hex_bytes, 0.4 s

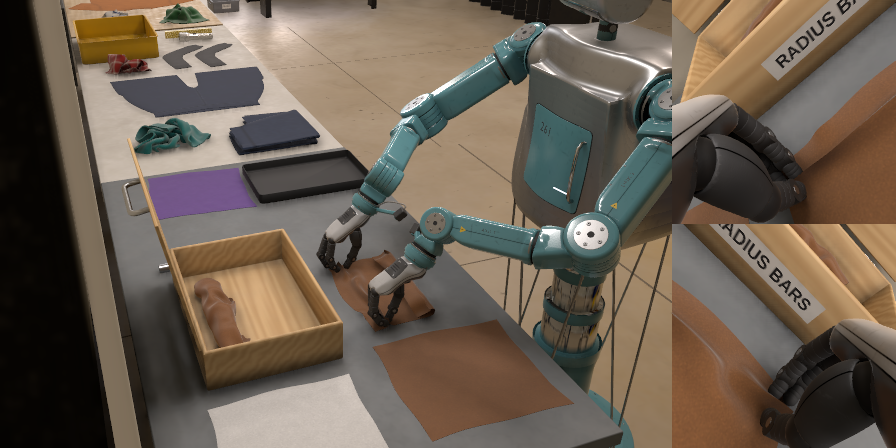R 13 873 1384, -1 100 0, -93 -1 -38, 12, tips 16 37 121, 21 61 123, 4 67 124. L 99 872 1185, -2 100 0, 90 2 44, 0, tips 15 -40 123, 21 -55 125, 4 -53 124. Base. Camera 1736, 0 48 87, 100 0 0

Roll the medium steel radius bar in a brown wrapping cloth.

7FD7F07F9800800800BFA7F074D83880086582A800820819800800800800800800FFF800800800800800800800800800800800800
